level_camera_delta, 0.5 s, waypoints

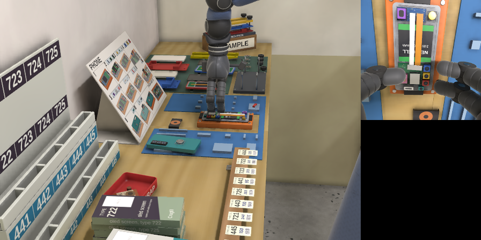R 98 607 1417, -1 100 -5, -19 -5 -98, 40, tips 0 -33 159, 15 30 160, -15 30 160. Camera 657, -1 41 91, 100 4 0

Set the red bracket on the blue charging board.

R535497530503511499489t500505500i500495500m500495500
